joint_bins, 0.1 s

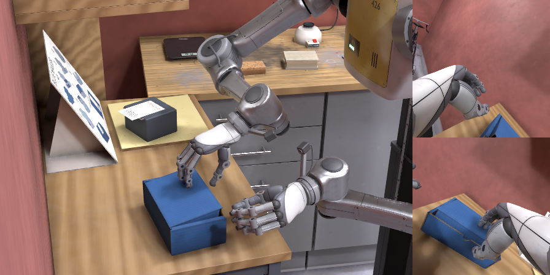R joints 54 22 -85 112 1 -92 96, 560 69 91, 27 3 -96, 96 9 27, 51, tips 13 18 134, 25 84 136, 7 87 135, -12 84 131. L joints -9 31 -36 117 -62 -59 160, 530 257 125, 91 -31 -26, -35 -93 -14, 27, tips 15 -29 134, 25 -73 135, 7 -73 135, -11 -73 131. Torso joints 862. Base. Camera 896 1332 911, -23 -85 -47, -96 27 -1

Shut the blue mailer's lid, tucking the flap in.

127 128 127 127 127 129 128 128 128 128 128 128 128 128 128 128 128 128 128 128 128 128 128 128 128 128 128 67 128 128 128 128 128 128 128 128 128 128 128 128 128 128 128 128
